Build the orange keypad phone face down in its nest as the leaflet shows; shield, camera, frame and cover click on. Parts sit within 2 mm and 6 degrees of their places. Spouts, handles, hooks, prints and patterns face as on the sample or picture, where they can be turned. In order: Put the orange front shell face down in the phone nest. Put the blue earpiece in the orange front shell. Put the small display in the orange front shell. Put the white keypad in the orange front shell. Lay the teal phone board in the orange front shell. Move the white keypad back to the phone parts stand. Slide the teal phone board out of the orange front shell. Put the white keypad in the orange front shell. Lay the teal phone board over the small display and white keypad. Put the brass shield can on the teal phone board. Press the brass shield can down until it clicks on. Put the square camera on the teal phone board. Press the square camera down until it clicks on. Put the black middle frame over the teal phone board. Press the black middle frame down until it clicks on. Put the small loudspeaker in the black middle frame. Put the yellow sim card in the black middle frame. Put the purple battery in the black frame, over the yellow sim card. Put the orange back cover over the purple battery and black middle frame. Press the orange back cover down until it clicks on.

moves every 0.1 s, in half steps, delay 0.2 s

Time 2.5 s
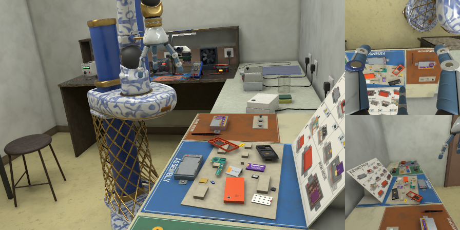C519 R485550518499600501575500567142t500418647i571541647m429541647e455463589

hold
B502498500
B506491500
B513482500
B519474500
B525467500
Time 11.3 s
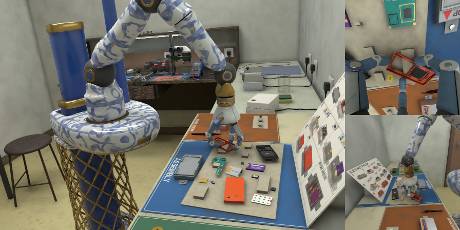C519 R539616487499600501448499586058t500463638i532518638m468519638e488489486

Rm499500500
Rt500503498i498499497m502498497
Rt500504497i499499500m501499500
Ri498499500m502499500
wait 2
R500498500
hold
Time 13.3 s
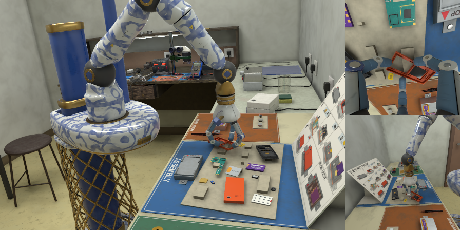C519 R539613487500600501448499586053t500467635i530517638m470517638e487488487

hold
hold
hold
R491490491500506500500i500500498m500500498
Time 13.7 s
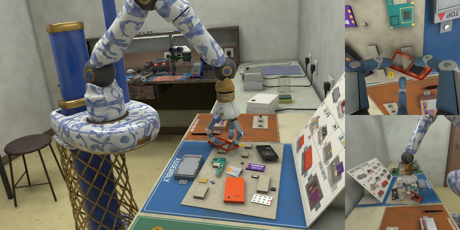C519 R539612487499600501448499586052t500467635i530517638m470517638e486487487

R476480480500514500500i500500499m500500499
R456478462500526500500i499500500m501499500
R439484446500538500500t500500499i499500498m501499498
R427492433502546501500t500500501i499499499m501499499e458474492
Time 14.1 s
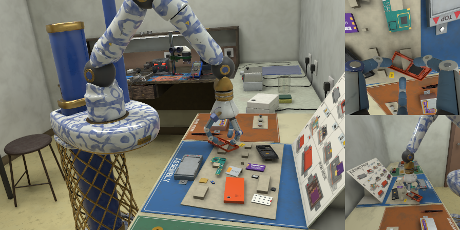C519 R534609483500600500458499591052t500467635i530517637m470517637e481484486

R420496430502550501500t500500501e461478489
R419500427499552502500t500500499i500500498m500500498e461482484
R421504428499550502500t500501499i499499499m501500499e465488480
R424510432499548502500e471494478
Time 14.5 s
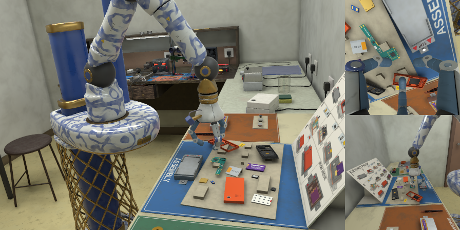C519 R520608470500600501489499599050t500467636i529517636m471516636e472479483

R433512440500542500500t500500499i500500499m500500499e477498478
R457510460500526500500e487502485
R483504485499510502500e496502494
R498500499e502500501
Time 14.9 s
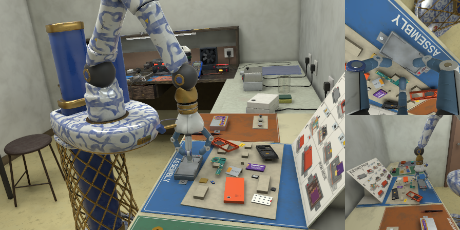C519 R504610456500600501522499598049t500467634i528516634m472516634e467478478

hold
R500500500500500500500t500499501i501501502m498501502
R506494505500496500500t500497504i504502505m496502505
R515484516500490500500
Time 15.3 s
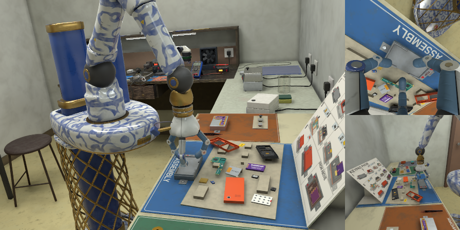C519 R503610455500600501524499597049t500467634i528516634m472516634e467478478

R534484531500478500500
R553490547500466500500
R567496560500458500500
R575498567500454500500
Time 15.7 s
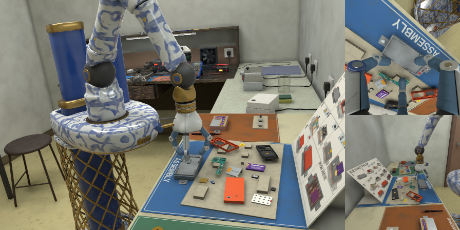C519 R510608461500600501509499600057t500464638i532518639m468518638e469477481

R576500568500452500500t500499500
R576504568500452500500t500498501
R574510565501454498500
R569516560501458498500t500499501
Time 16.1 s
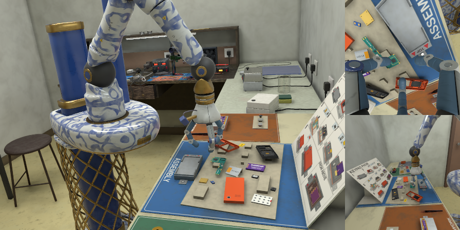C519 R525608474499600500477499597057t500464638i532518639m468518638e477481485

R552516546501468498500
R534512531501478498500
R517506516501488498500
hold
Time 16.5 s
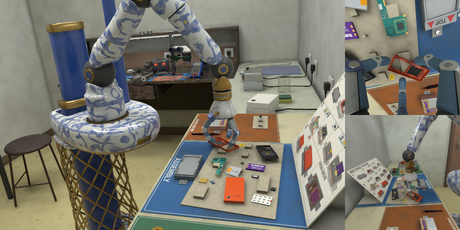C519 R539611486499600501449499586058t500463639i532518639m468518638e485486486

hold
R499498497
hold
hold
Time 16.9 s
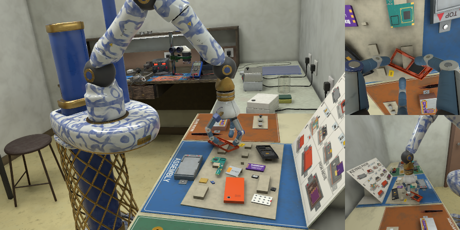C519 R539612487499600501448499585058t500463639i532518639m468518638e485487486

R501498498
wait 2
R500504500
R500510500
R500514500
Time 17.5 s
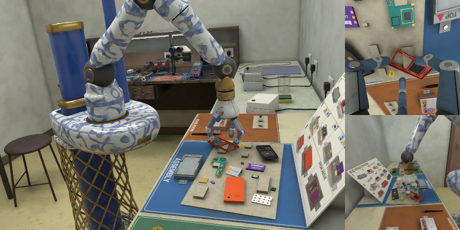C519 R539612487500600501448499585058t500463639i532518639m468518638e486487486

R500514500
R499514502
R499512502
R498508499
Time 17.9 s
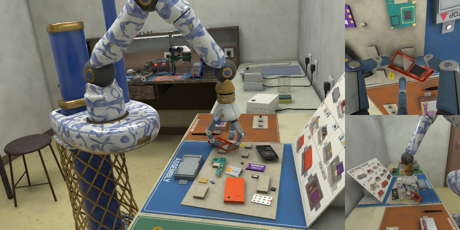C519 R540614487500600501448499585058t500463639i532518639m468518638e487489486

R500506500
hold
R500500500
hold
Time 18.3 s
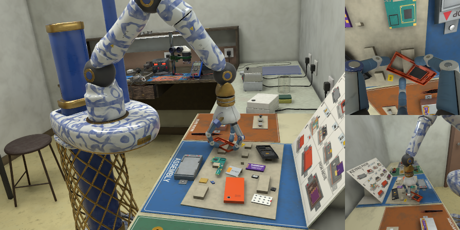C519 R539616487500600501448499585058t500463639i532518639m468518638e488490486

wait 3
R500500500
hold
hold
Rt500504495i496498495m504498495
Rt500504498i497499499m503499499
Rt500502500m502499500
hold
Rt500501500i498499500m502499500
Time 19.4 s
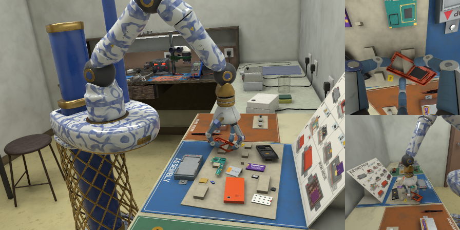C519 R539616487500600501448499585053t500466637i530517637m470517637e488489486

R499500502t500501499
Ri499499499
R500498500
hold
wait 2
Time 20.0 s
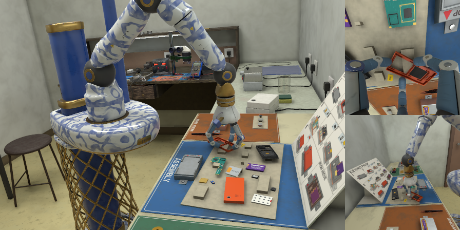C519 R539616487500600501448499585052t500466637i531516637m470517637e488489486

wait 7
R500496500
R500494500
R500490500
R500486500
R500486500
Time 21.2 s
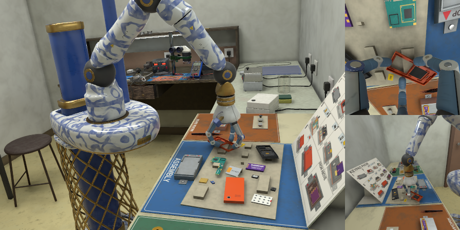C519 R539615487500600501448499585052t500466637i531516637m470517637e487489486

R497490501
R498494499
R500496500
hold
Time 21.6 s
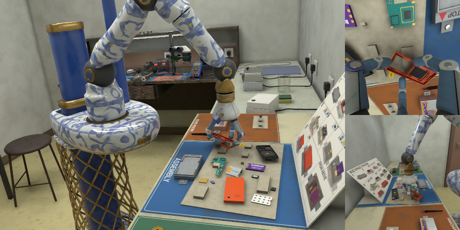C519 R539612487500600501448499585052t500466637i531516637m470517637e486487486

hold
hold
R491490491500506500500
R477482478500514500500e480482504
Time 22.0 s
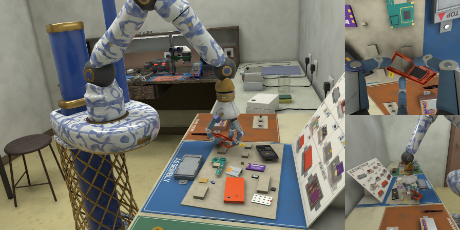C519 R539612487500600501448499585052t500466637i531516637m470517637e486487486

R457478460500526500500
R439482446499538502500
R426490435501546503500
R422498431502550501500
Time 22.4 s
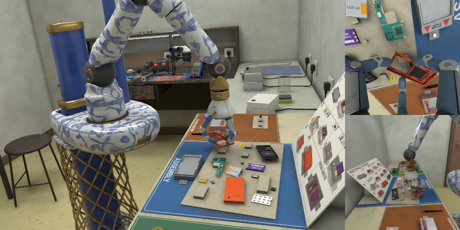C519 R531608479500600501465499594052t500466637i531516637m470517637e479482486

R421500428500550500500
R421502428499550502500
R425508433499548502500
R434512439499542502500
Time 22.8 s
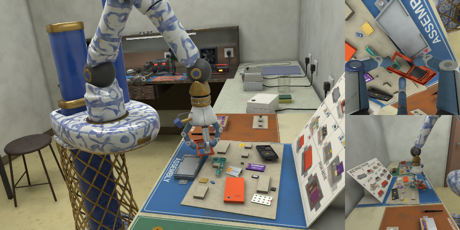C519 R511608462500600501507499600052t500466637i531516637m470517637e470478481

R450512455499532502500
R471508473499520502500
R486504487m501500499
hold
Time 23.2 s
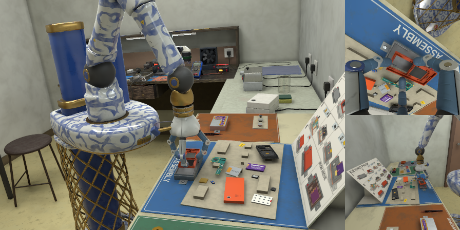C519 R502611453499600501528499596052t500466637i531516637m470517637e466478477

hold
hold
hold
R500504500498502499500
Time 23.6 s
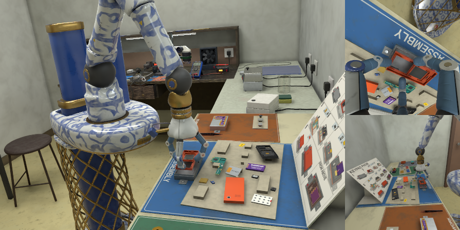C519 R502611453499600501528499596052t500466637i531516637m470517637e466479477

R502508501
R501510503
R499512502498500499500
R498512499
R500510500
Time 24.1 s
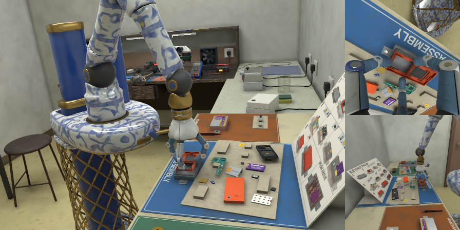C519 R502613453499600500529500596052t500466637i531516637m470517637e468479477

R500508500
R500504500
hold
R500500500
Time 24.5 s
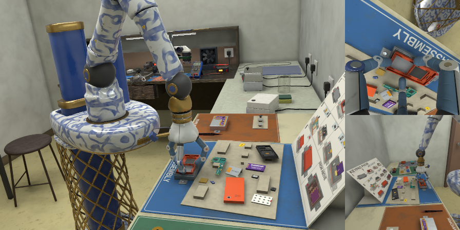C519 R502615453500600499529501596052t500466637i531516637m470517637e469480476

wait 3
Rt500499501i499501501m500500501
Rt500498502i501502502m498501502
Rt500496503i503502503m497502503
Ri503502502
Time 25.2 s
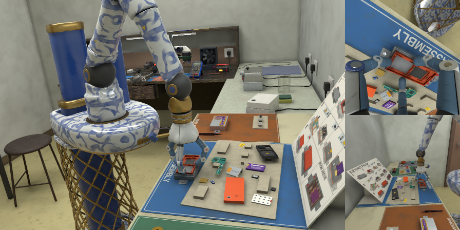C519 R502615453500600499529501596056t500464638i531518639m468518639e469480476

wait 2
R500496500t500499500
R500490500
R500488500
R500488500
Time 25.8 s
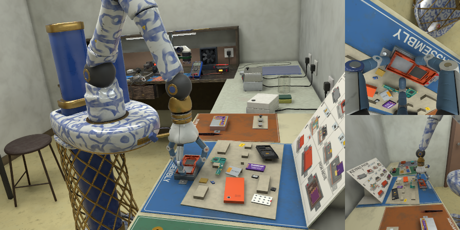C519 R502614453500600499529501596060t500462640i533519640m467519640e468480477

hold
hold
hold
R505490494497506501500t500504496i496497494m504498494
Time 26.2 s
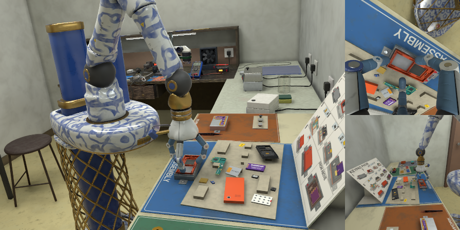C519 R502613453500600499529501596060t500462640i533519640m467519640e467479477

R514482484494514499500t500506494
R528486473489524495500t500505495i496498494m504498494
R539492458484534492500i497499497m503498497
R547496451482542492500t500500499
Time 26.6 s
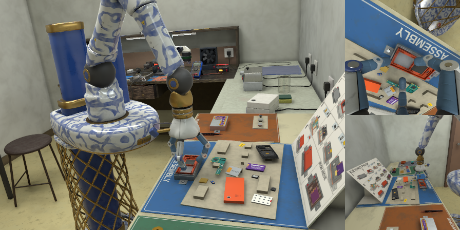C519 R505610450501600495539505592050t500467635i529516634m471517634e469479480

R550500448480544491500t500500498
R548508449479542488500t500501500
R545514455482538487500t500502501i495497498m505497498
R533514467487528490500t500500501i500499500m501500500
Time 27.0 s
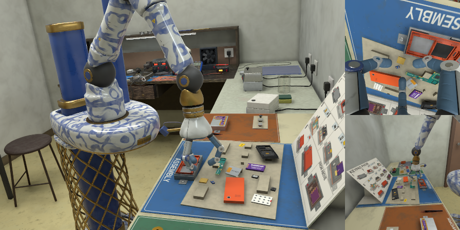C519 R514610440503598482563512577048t500467633i527516633m473515633e479482484

R519512478490516493500t500502499i497498499m502499499
R509506491495508497500t500501499i502501501m498502501
R503502499498502499500t500501499
hold
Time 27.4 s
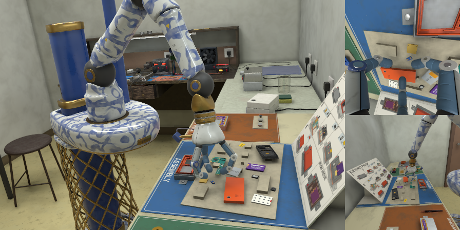C519 R520613433504596473577514562043t500469633i525514632m475514632e485487486

R498500499
hold
R500504500
R499510502
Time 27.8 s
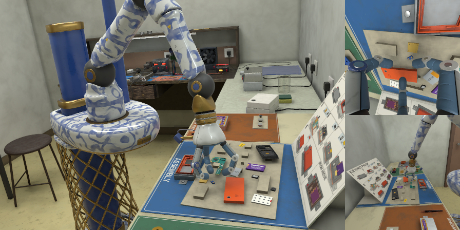C519 R520613433505596472577514563045t500469633i527515633m474516633e485487486

R500514500
R498516499
R498516499
R500514500
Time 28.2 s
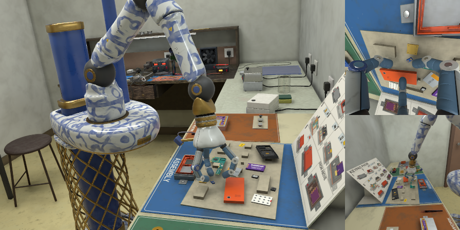C519 R520617433505596472577514563045t500469633i527515633m474516633e487488485

R500510500
R500506500
R500502496
R502500490
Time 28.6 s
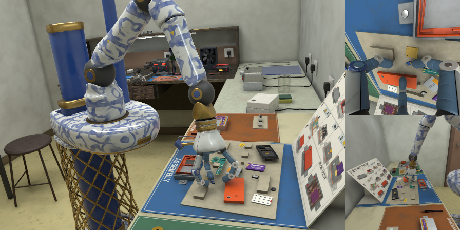C519 R520619433505596472577514563045t500469633i527515633m474516633e488490485

R501500483
R502500477
R503498479
R504498486e506504501
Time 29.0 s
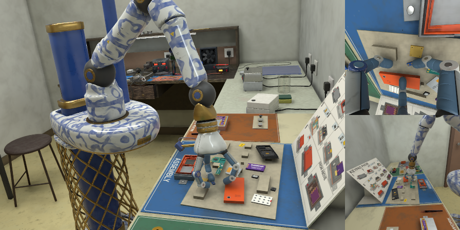C519 R521619429505596472577514563045t500469633i527515633m474516633e487491482

R503494495e506500507
R500490500e498494508
R498482504e492488507
R498476504e488484508
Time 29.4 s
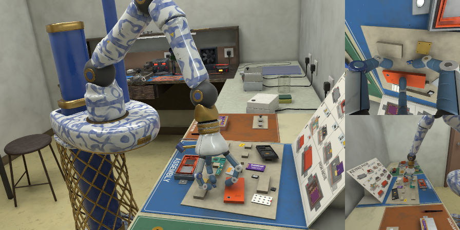C519 R521618428505596472577514563045t500469633i527515633m474516633e488491483

R499478502e490488507
R500486500e494492504
Re497496501
R500498500
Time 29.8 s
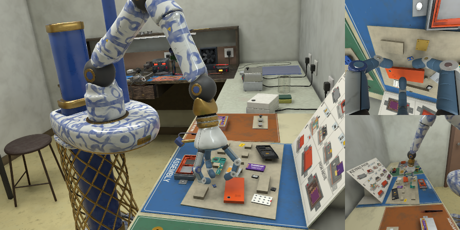C519 R521613428505596472577514563045t500469633i527515633m474516633e486488484

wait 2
R500498500503510499500t500501500i497499500m502498500
R499496502506524496500t500507500i493496500m507495500
R498498504513542491500t500510500i489494500m510494500
R497500505520560490500t500513500i490494500m511494500
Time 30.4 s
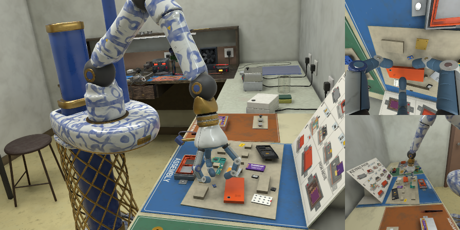C519 R521613428504596473580513559044t500470633i526515633m474515633e486488484

R497500507525574489500t500501499i498499499m502499499
R497500507524580491500t500505496i492495494m509495494
R497506507522578495500t500501500i497498500m503498500
R497514505521570498500
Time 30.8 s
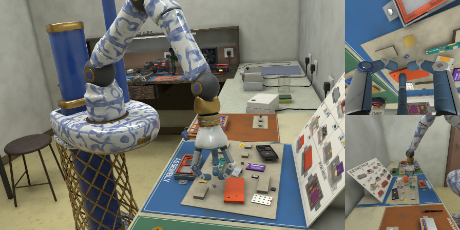C519 R520613430501599489600500507023t500480632i516509631m484509632e485490481

R498516504515550500500t500502502
R497512501509530500500t500503499i496498498m504498498
R499506502504514500500t500509495i489493492m512493492
Rt500501499i498499499m501499499
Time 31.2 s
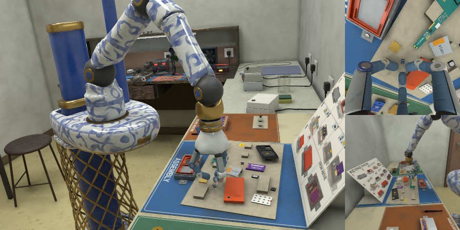C519 R520616432499600499595501470016t500483633i513508632m487508633e487493478

R500500500500500500500t500499502i503502503m496502503
R500500500m494504504
hold
R500504500
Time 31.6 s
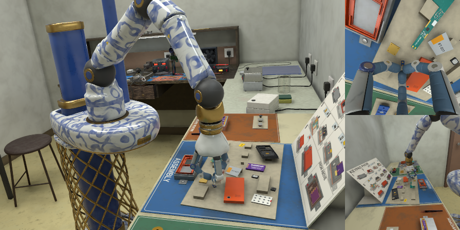C519 R520616432499600501594501466010t500485632i511506631m489506631e487494477

R500510500
R502514501
R502514501
R500512500
